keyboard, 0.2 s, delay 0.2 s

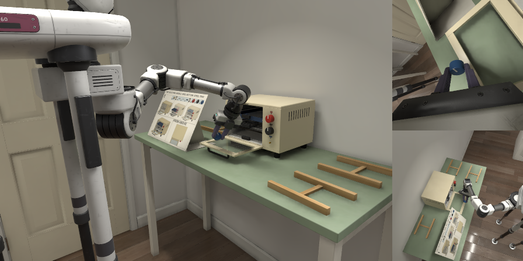R 84 325 1141, -39 84 37, 91 29 29, 32. Base. Camera 430, -1 25 97, 100 4 0

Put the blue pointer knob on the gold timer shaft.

> d32 f3 s8 i7 e16 x32
